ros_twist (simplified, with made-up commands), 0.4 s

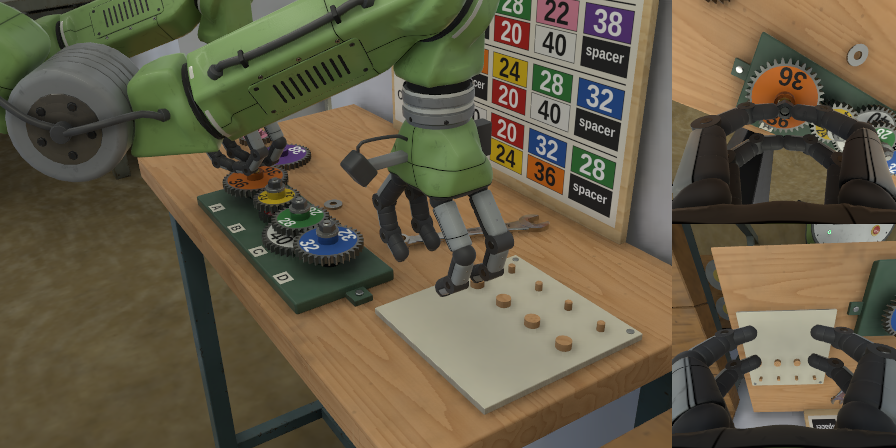R 431 -388 105, 0 0 -100, 0 100 0, 55, tips 19 -35 136, 18 36 135, -18 35 135, -18 -35 135. L 400 32 63, 0 0 -100, 44 -90 0, 12, tips 18 14 130, 18 -13 130, -18 -6 126, -18 6 126. Base. Camera 92 -864 466, 39 79 -47, 88 -47 -7

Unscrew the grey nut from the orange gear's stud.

right_twist: {linear: {x: 0.000, y: 0.000, z: 0.000}, angular: {x: 0.00, y: 0.00, z: 0.00}}
right_gripper: {position: 0.055}
right_thumb: {thumb_x: 0.000, thumb_y: 0.000, thumb_z: 0.000}
right_index: {index_x: 0.000, index_y: 0.000, index_z: 0.000}
right_middle: {middle_x: 0.000, middle_y: 0.000, middle_z: 0.000}
right_ring: {ring_x: 0.000, ring_y: 0.000, ring_z: 0.000}
left_twist: {linear: {x: 0.031, y: -0.019, z: 0.000}, angular: {x: 0.01, y: 0.00, z: 2.14}}
left_gripper: {position: 0.000}
left_thumb: {thumb_x: -0.001, thumb_y: 0.004, thumb_z: 0.006}
left_index: {index_x: 0.000, index_y: -0.007, index_z: 0.011}
left_middle: {middle_x: 0.000, middle_y: -0.010, middle_z: 0.012}
left_ring: {ring_x: 0.000, ring_y: 0.008, ring_z: 0.012}
cmd_vel: {linear: {x: 0.000, y: 0.000}, angular: {z: 0.000}}
